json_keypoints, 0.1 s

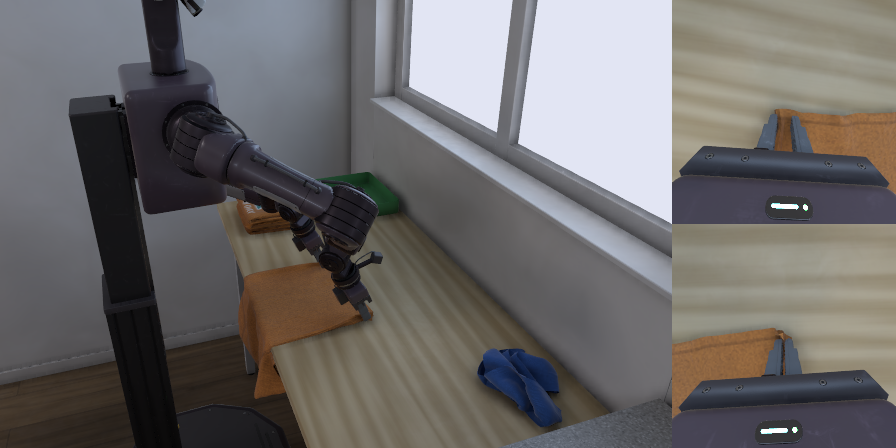R 435 -162 17, 37 1 -93, 1 -100 0, 3. L 423 129 17, 39 1 -92, 2 -100 0, 19. Base. Camera -65 -1270 892, 32 83 -45, 93 -36 -1
{"right": {"points": [390.1, -162.9, 128.1, 434.8, -150.7, 16.8, 435.1, -173.7, 16.8]}, "left": {"points": [377.0, 127.8, 127.5, 423.7, 109.4, 16.8, 423.0, 148.4, 16.9]}, "base": [0.0, 0.0, 0.000]}

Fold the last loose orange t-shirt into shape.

{"right": {"points": [390.0, -162.8, 125.5, 434.2, -151.2, 14.0, 434.5, -172.8, 14.0]}, "left": {"points": [378.2, 126.3, 124.1, 423.4, 111.7, 12.7, 422.8, 143.8, 12.9]}, "base": [0.0, -0.1, 0.000]}
